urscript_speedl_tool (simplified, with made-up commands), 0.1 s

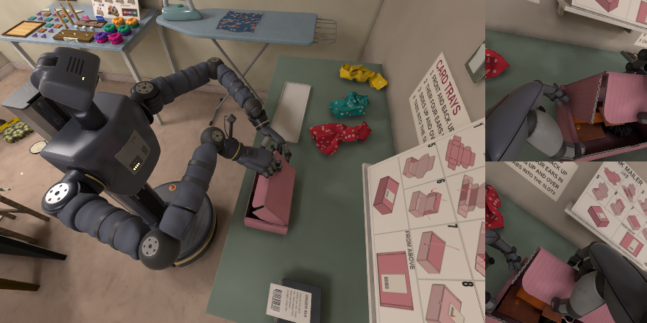R 51 642 397, 33 94 -2, 92 -32 -23, 32, tips 15 14 125, 15 81 125, 7 43 72, -10 40 65, -21 39 59. L 74 720 481, -17 63 -76, -98 -7 16, 73, tips 16 -3 124, 24 -91 125, 6 -91 125, -10 -41 66, -21 -39 60. Base. Camera 1605, -5 83 56, 100 6 0

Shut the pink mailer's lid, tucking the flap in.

right: speedl(in_tool([-0.002, -0.079, 0.077, -0.49, -0.02, -0.04]), a=5)
right: rq_move(220)
right: set_thumb([-0.003, -0.029, 0.003])
right: set_index([-0.003, 0.032, 0.006])
right: set_middle([0.000, 0.000, 0.000])
right: set_ring([0.000, 0.000, -0.013])
right: set_little([0.000, 0.000, 0.000])
left: speedl(in_tool([0.000, 0.000, 0.000, 0.00, 0.00, 0.00]), a=5)
left: rq_move(66)
left: set_thumb([0.000, 0.000, 0.000])
left: set_index([0.000, 0.000, 0.000])
left: set_middle([0.000, 0.000, 0.000])
left: set_ring([0.000, 0.000, 0.000])
left: set_little([0.000, 0.000, 0.000])
set_base([0.000, 0.000, 0.00])
